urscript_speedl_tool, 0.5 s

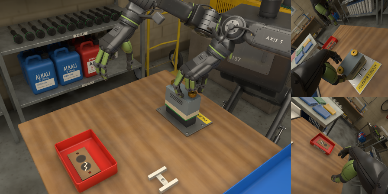R -86 412 688, 0 100 -1, -82 -1 -58, 70, tips 15 4 124, 24 90 125, 6 90 125, -10 40 66, -22 39 60. L 140 477 674, 0 100 1, 97 0 23, 48, tips 15 -14 124, 24 -78 125, 6 -77 125, -10 -41 60, -22 -40 55. Base. Camera 1416, 0 60 80, 100 0 0

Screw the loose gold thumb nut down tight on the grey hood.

speedl(in_tool([0.000, 0.000, 0.000, 0.00, 0.00, 0.00]), a=5) # right
rq_move(68) # right
set_thumb([0.000, 0.000, 0.000]) # right
set_index([0.000, 0.000, 0.000]) # right
set_middle([0.000, 0.000, 0.000]) # right
set_ring([0.000, 0.000, 0.000]) # right
set_little([0.000, 0.000, 0.000]) # right
speedl(in_tool([-0.023, -0.026, -0.001, 0.00, 0.00, -0.05]), a=5) # left
rq_move(131) # left
set_thumb([0.000, 0.000, 0.000]) # left
set_index([0.000, 0.000, 0.000]) # left
set_middle([0.000, 0.000, 0.000]) # left
set_ring([-0.001, -0.001, 0.010]) # left
set_little([0.000, 0.000, 0.000]) # left
set_base([0.000, 0.000, 0.000])
